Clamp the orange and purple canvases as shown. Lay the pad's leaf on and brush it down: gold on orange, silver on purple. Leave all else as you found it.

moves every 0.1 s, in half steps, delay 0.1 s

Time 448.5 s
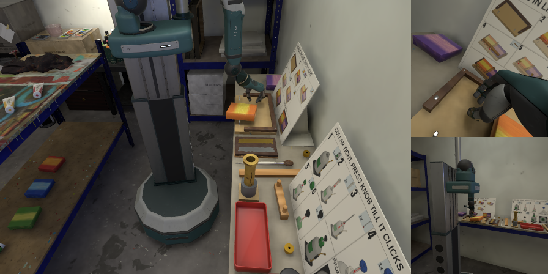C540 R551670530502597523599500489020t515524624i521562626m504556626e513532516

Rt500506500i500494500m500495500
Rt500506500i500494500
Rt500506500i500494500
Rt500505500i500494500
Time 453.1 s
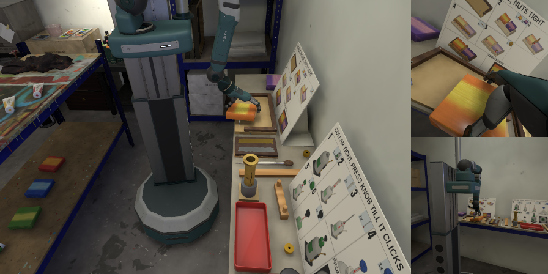C540 R532668504505598518597500474096t515470613i521622613m504622615e514529498

Rt500503502i500496504m500495504
Rt500503502i500495504m500496504
Rt500503502i500495504m500496503
Rt500503502i500492504m500494503
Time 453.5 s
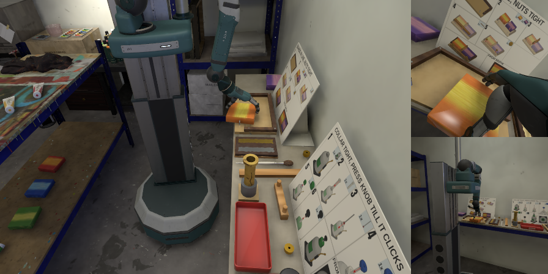C540 R532668504505598518597500474096t515474615i521617618m504616620e514529498

Rt500504502i500492504m500494503
Rt500504502i500493504m500499500
Rt500504503
Rt500504502i500501499
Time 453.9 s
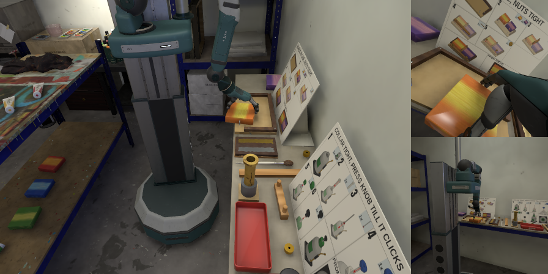C540 R532667504505598518597500474096t515478618i521610622m504613622e514529498

Rt500504502
Rt500507504
hold
Rt500507503
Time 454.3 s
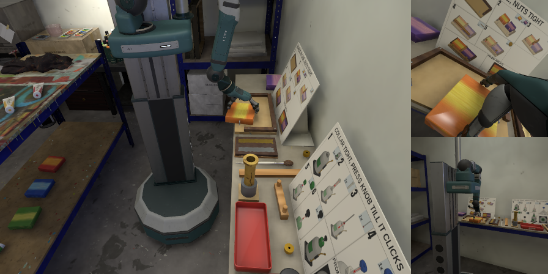C540 R532667504505598518597500474096t515481620i521609623m504614621e514529498

Rt500510503
Rt500509503
hold
Rt500506502
Rt500506502
hold
Rt500503501i500498501
Rt500507502i500493502m500499500
Rt500511503i500491503m500497501
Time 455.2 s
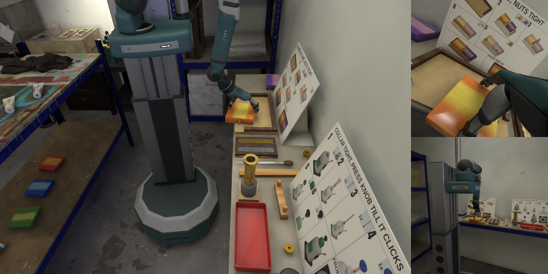C540 R532667504504598518597501474096t515484622i521609623m504614621e514528498

Rt500513504i500490504
R498506499
hold
hold
